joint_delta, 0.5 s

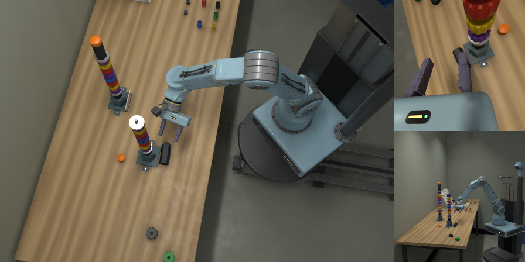R joints 12 29 -32 115 -68 -78 -108, 556 -184 858, 72 43 -54, 49 -87 -4, 47. Torso joints 328. Base. Camera 760 268 2211, -21 -27 -94, -80 60 1

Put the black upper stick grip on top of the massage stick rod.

R583633569430514353407500 B500500500
